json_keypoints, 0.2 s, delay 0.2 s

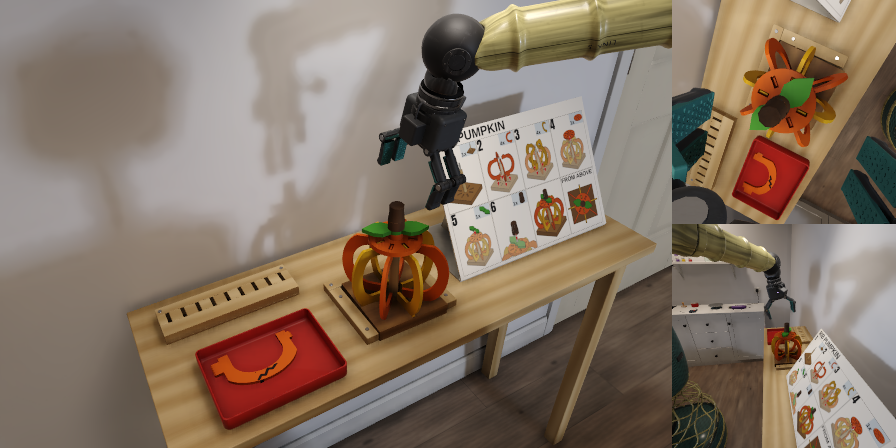R 748 -53 288, 21 5 -98, -98 -1 -22, 112. Camera 194 457 730, 69 -44 -58, -56 -83 -3
{"arm": {"points": [722.0, -59.8, 405.1, 812.0, -52.8, 302.2, 683.6, -54.0, 273.9]}}

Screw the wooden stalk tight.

{"arm": {"points": [676.7, -71.2, 415.6, 780.5, -59.8, 327.1, 657.5, -60.7, 280.5]}}
